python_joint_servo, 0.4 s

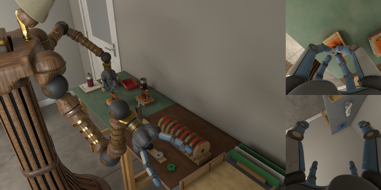R joints 51 31 15 132 -4 -107 -17, 369 -833 431, 37 -73 -57, 39 -44 81, 195, tips 0 -110 179, 109 0 179, 0 109 179, -109 0 179. L joints 65 100 -120 120 83 -59 -107, 541 365 136, 0 0 -100, 95 31 0, 28, tips 0 24 178, 24 -1 178, -1 -24 177, -23 0 177. Torso joints 424. Base. Camera 14 -1404 1131, 36 78 -51, 89 -46 -7
right.servo_j([0.897, 0.536, 0.264, 2.307, -0.064, -1.861, -0.290])
right.gripper.move(0.195)
right.move_thumb(0.000, -0.110, 0.179)
right.move_index(0.109, 0.000, 0.179)
right.move_middle(0.000, 0.109, 0.179)
right.move_ring(-0.109, 0.000, 0.179)
left.servo_j([1.132, 1.738, -2.095, 2.099, 1.446, -1.038, -1.874])
left.gripper.move(0.028)
left.move_thumb(0.000, 0.024, 0.178)
left.move_index(0.024, -0.001, 0.178)
left.move_middle(-0.001, -0.024, 0.177)
left.move_ring(-0.023, 0.000, 0.177)
torso.move(0.424)
base.move(0.000, 0.000, 0.000)

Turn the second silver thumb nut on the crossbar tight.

right.servo_j([0.896, 0.534, 0.264, 2.307, -0.064, -1.859, -0.290])
left.servo_j([1.147, 1.690, -2.076, 2.094, 1.405, -1.079, -1.121])
left.gripper.move(0.035)
left.move_thumb(0.000, 0.027, 0.179)
left.move_index(0.027, 0.000, 0.179)
left.move_middle(0.000, -0.028, 0.179)
left.move_ring(-0.027, 0.000, 0.179)
